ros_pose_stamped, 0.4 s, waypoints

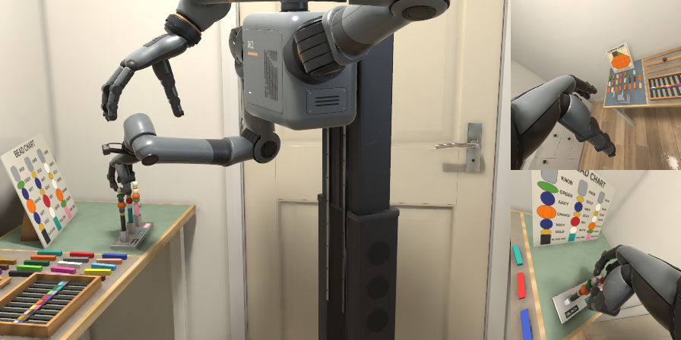R 393 -387 153, 3 -6 -100, 13 -99 7, 10, tips 17 28 107, 26 65 109, 6 44 74, -13 41 65. L 465 275 470, 6 -1 -100, -100 0 -6, 96, tips 17 13 122, 29 -106 123, 6 -107 125, -18 -107 121. Base. Camera 723 1416 639, -36 -90 -23, -93 38 -2
right_pose: {position: {x: 0.3926, y: -0.3867, z: 0.1532}, orientation: {x: 0.997, y: 0.068, z: 0.013, w: 0.032}}
right_gripper: {position: 0.0102}
right_thumb: {thumb_x: 0.0168, thumb_y: 0.0277, thumb_z: 0.1071}
right_index: {index_x: 0.0256, index_y: 0.0649, index_z: 0.1092}
right_middle: {middle_x: 0.0056, middle_y: 0.0438, middle_z: 0.0737}
right_ring: {ring_x: -0.0132, ring_y: 0.0406, ring_z: 0.0654}
left_pose: {position: {x: 0.4654, y: 0.2751, z: 0.4702}, orientation: {x: -0.706, y: 0.708, z: -0.026, w: 0.016}}
left_gripper: {position: 0.0960}
left_thumb: {thumb_x: 0.0169, thumb_y: 0.0126, thumb_z: 0.1220}
left_index: {index_x: 0.0291, index_y: -0.1060, index_z: 0.1235}
left_middle: {middle_x: 0.0056, middle_y: -0.1069, middle_z: 0.1246}
left_ring: {ring_x: -0.0180, ring_y: -0.1070, ring_z: 0.1210}
base: {forward: 0.0000, left: 0.0000, turn_left: 0.000}

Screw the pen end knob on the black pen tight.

right_pose: {position: {x: 0.3965, y: -0.3888, z: 0.1542}, orientation: {x: 0.875, y: 0.482, z: 0.026, w: 0.026}}
right_gripper: {position: 0.0113}
right_thumb: {thumb_x: 0.0169, thumb_y: 0.0278, thumb_z: 0.1071}
right_index: {index_x: 0.0261, index_y: 0.0649, index_z: 0.1093}
right_middle: {middle_x: 0.0056, middle_y: 0.0437, middle_z: 0.0740}
right_ring: {ring_x: -0.0132, ring_y: 0.0406, ring_z: 0.0664}
left_pose: {position: {x: 0.4646, y: 0.2739, z: 0.4706}, orientation: {x: -0.706, y: 0.708, z: -0.024, w: 0.019}}
base: {forward: 0.0001, left: -0.0002, turn_left: -0.001}
